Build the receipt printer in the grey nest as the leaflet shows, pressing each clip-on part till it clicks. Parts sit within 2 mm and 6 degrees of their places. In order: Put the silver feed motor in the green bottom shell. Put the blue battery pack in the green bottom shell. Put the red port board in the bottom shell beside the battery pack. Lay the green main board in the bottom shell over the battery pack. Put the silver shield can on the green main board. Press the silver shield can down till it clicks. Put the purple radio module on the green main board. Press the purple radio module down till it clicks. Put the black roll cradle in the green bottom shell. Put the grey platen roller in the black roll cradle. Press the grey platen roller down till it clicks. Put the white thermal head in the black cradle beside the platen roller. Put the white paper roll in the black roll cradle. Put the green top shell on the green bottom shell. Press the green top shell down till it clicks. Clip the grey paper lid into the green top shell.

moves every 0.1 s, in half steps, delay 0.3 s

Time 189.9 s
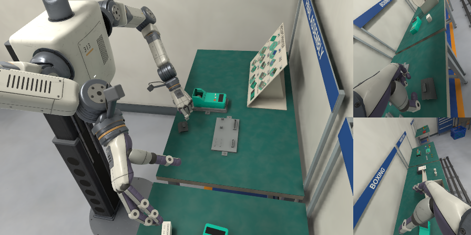C542 R484613326581556485467523408096t515488623i521606624m504606625r487607622l472604602e381548343 L487723493515599495464510593024t516480606i517426608m506457574r490460566l479461560e450638587

L501518496505524515500
L502518498504516511500e542486479
L498512500
L500504500
L498502500
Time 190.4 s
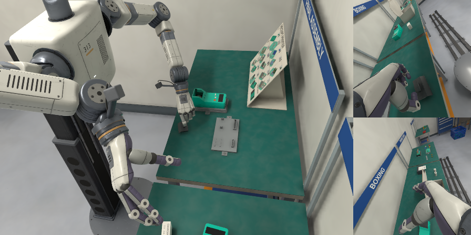C542 R484613326581556485467523408096t515488623i521606624m504606625r487607622l472604602e381548343 L487728492502600499488501599024t516480606i517426608m506457574r490460566l479461560e464634582

hold
hold
hold
hold
hold
L500504500
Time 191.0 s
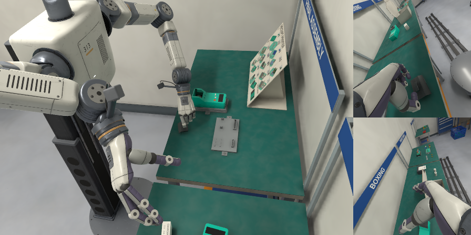C542 R484613326581556485468523408096t515488623i521606624m504606625r487607622l472604602e381548343 L487729492500600500491500600024t516480606i517426608m506457574r490460566l479461560e467633580

L500508500
L500516500
L500520498
L500522500
L500522500t501495500i501506500
L500518500t501494501i500502500
